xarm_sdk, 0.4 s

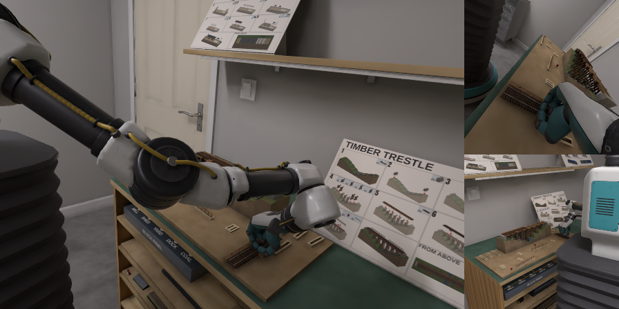R 386 -524 16, 3 10 -99, 35 93 10, 0, tips 18 40 106, 19 52 107, 7 44 66, -9 40 58, -21 40 53. Base. Camera -166 -722 462, 83 45 -32, 50 -86 9
arm.set_servo_cartesian([386.4, -523.8, 16.2, 174.1, -0.4, 159.5])
arm.set_gripper_position(0)
arm.move_thumb(17.7, 39.7, 105.7)
arm.move_index(19.2, 51.9, 107.4)
arm.move_middle(6.9, 43.7, 65.7)
arm.move_ring(-9.5, 40.1, 58.3)
arm.move_little(-21.0, 39.8, 52.8)
base.move(0.0, 0.0, 0.0)

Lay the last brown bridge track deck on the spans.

arm.set_servo_cartesian([386.3, -523.4, 31.7, 174.1, -0.5, 159.4])
arm.move_thumb(18.5, 44.6, 103.3)
arm.move_index(20.0, 47.1, 104.7)
arm.move_middle(6.9, 44.7, 63.1)
arm.move_ring(-10.4, 41.9, 56.5)
arm.move_little(-21.0, 41.0, 51.3)
